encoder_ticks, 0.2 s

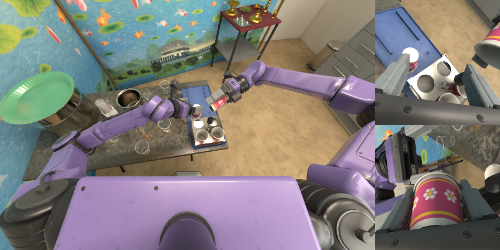R joints 109 54 57 102 145 79 -34, 425 -102 263, -39 81 -43, 19 -39 -90, 67. L joints 44 40 119 131 17 71 27, 452 -27 225, 51 -62 -59, -63 -74 24, 83. Torso joints 752. Base. Head 0 63. Camera 113 -1 697, 45 0 -89, 0 -100 0
3283,2661,2694,3203,3699,2942,1663,67,2553,2498,3404,3533,2242,2852,2357,83,752,0,0,2048,2046,2769

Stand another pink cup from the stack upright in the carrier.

3197,2642,2734,3128,3770,3043,1543,66,2467,2493,3443,3549,2171,2715,2410,83,753,0,0,2048,2046,2769
